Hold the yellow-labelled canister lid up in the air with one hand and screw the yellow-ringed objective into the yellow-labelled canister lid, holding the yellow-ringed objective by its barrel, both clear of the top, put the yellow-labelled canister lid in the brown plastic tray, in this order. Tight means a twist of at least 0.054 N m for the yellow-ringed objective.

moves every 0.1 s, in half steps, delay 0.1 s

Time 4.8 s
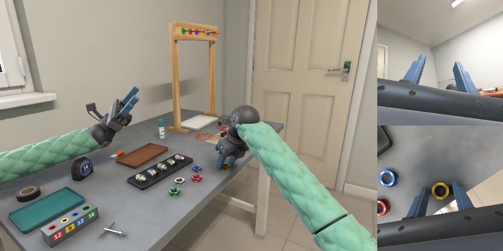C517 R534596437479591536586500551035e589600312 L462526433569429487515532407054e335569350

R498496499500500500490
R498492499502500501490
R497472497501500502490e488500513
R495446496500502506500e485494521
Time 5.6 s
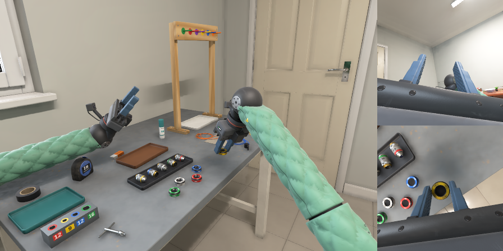C517 R530578437470588538587509548034e586598317 L462526433569429487515532407054e335569350

R423420493501506523500
R421422493501506523500
R421422493502506521500e437504542
R417420492502506521500e430504544
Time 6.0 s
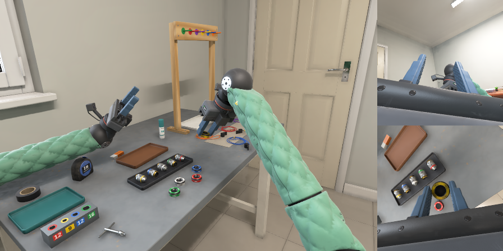C517 R513562436458581540587523544034e577598325 L462526433569429487515532407054e335569350

R417420492501506523500e433500542
R423420493501508523500e436496539
R421420493501508523500e432496538
R421420493502506521500e432494538
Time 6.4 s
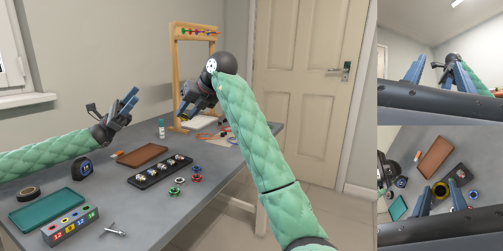C517 R496545435447573544584538539034e564598334 L462526433569429487515532407054e335569350

R421424491502506521500e433494536
R419420492503506524500e429492535
R421424493503506524500e428492531
R418430494501506523500e425494527
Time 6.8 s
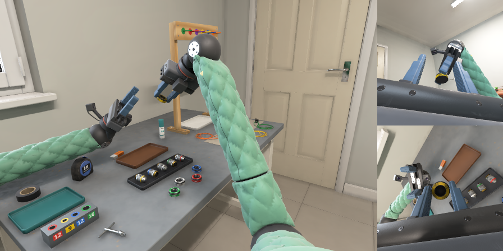C517 R479529434438562547578551536034e549596342 L462526433569429487515532407054e335569350

R423462498502506521500e432508511
R432496503501506517500e441524495
R453516503502504513500
R470520501502502509500
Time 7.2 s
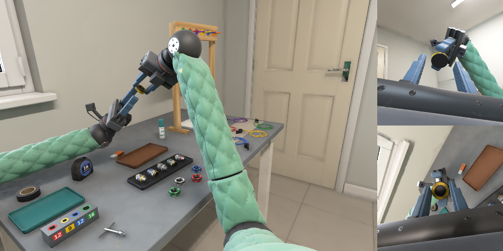C517 R463523434432553551572561533034e535597345 L461526433569429487515532407054e335569350

R487512500
hold
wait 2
R501496498
L501496498500500500460
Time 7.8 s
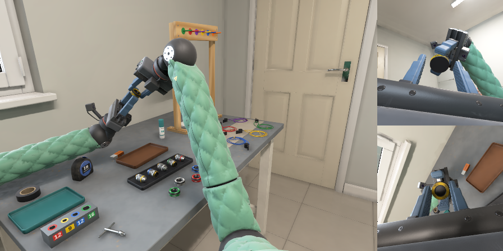C517 R461526435431551551570563533034e532600343 L461526433569429487515532407054e335569350

L501496498500500500460
L501496498500500500460
L503498497500500500464
R501498498500500500512
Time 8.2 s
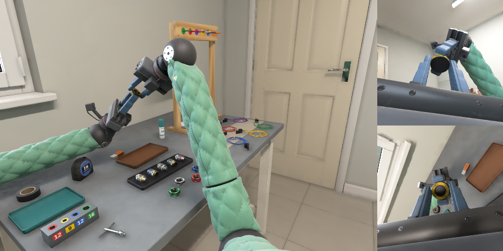C517 R461526435431551551570563533034e532600343 L461526434569429487515532407034e335569350

hold
hold
R501496498
R505494497
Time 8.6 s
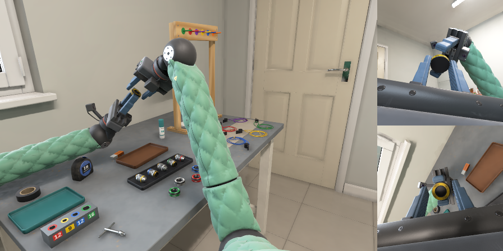C517 R461526435431551551570563533046e532600343 L462526433569429487515532407034e335570350

R518480495501498498500 L501496498
R533470489502496494500
R535490479503488484500
R529520473503482476500e540490500
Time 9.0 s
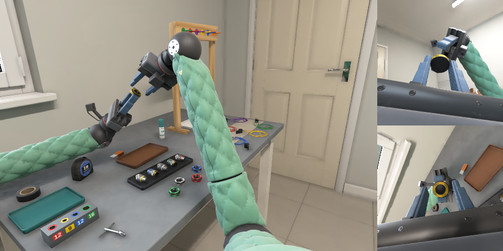C517 R466523433432554549572558537046e538597345 L462526433569429487515532407034e335569350

R515552471504478472500e537504488
R500572471504478472500e535514479 L499496498499500502500
R497580470504478472500e537516476 L492488500496496505500
R493582469503476470484e532514478 L484472504491490508500
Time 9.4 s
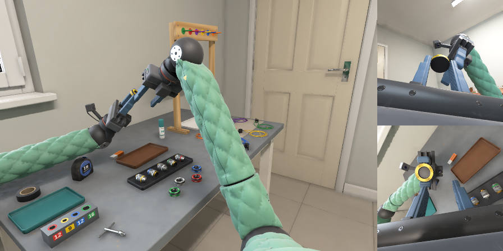C517 R468535428436565541576544549046e544598342 L461526434570430487515532406034e334569350

R495582469503476470500e533510481 L474466505487484515500
R496578472505476470500e553496483 L467460507483480520500
R499580470504478472500e570484483 L462458509481478521500
R500580471504478472500 L464460508481476521500
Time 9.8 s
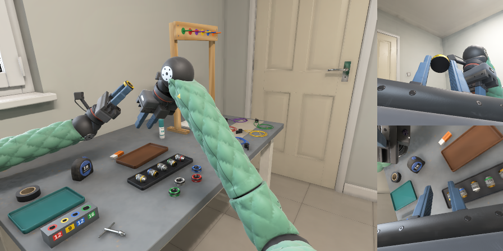C517 R466556421447579532573523564030e558598337 L454517436579440506525523406034e320562345

R500580473504478472500 L464460508481476521500
R497582474502478471500 L462460509481478521500e446448479
R498586479502480473500 L460462509481478521500e448442480
R501586484503482476500 L460460507481478521500e453438482
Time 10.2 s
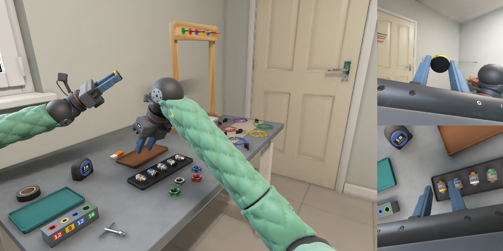C517 R466572416458587527566508575030e563598334 L447510438585453525536516408034e309555340

R503568490503486484500 L463460505482478520500e456436480
R504548495501492490500 L465460506482478520500e461428484
R503526497 L467464507483480520500e465426485
L469468507486482519500
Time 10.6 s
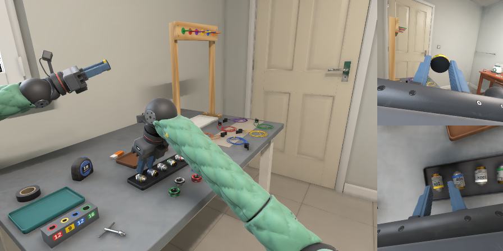C517 R466586415466591525560500580030e567600331 L438503440584471545549510414034e298541335

L476474503488486513500
R502496499 L483480501491490510500
L494490500
hold
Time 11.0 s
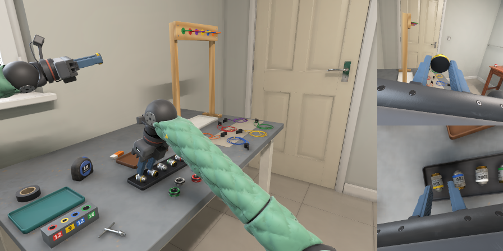C517 R466586415466591525560500580030e567600330 L433498441582482554556508418034e292528332

hold
L503496497
hold
hold
L506496495
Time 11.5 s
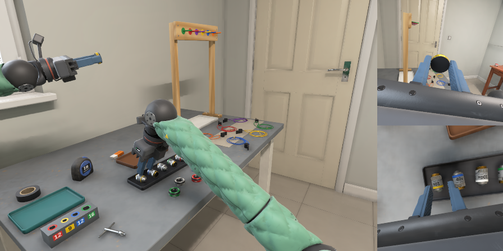C517 R466586415466591525560500580030e567600330 L433498441582482554556508418034e292527331

R505498497 L507496496
L506496495
hold
R501496498
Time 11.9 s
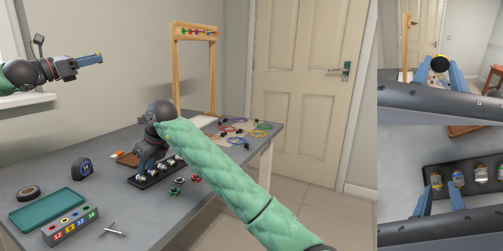C517 R466586415466591525560500580030e567600330 L433498441582482554556508418034e292527332

hold
R499500498502498501500
R493512496
R487522494
R486526498
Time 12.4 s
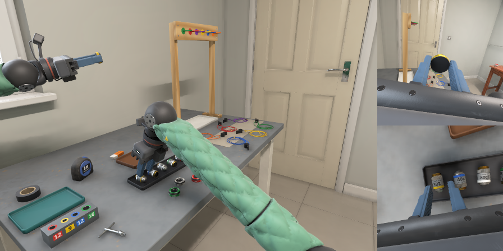C517 R465588414466591525559500581030e567601330 L433498441582482554556508418034e292527332

R489524503
R493518504
R495512503
hold
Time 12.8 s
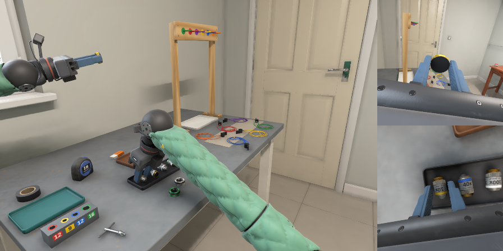C517 R462594415466591525559500581030e565603328 L433498441582482554556508418034e292527332

hold
R502496499500500500493
R502498499
hold
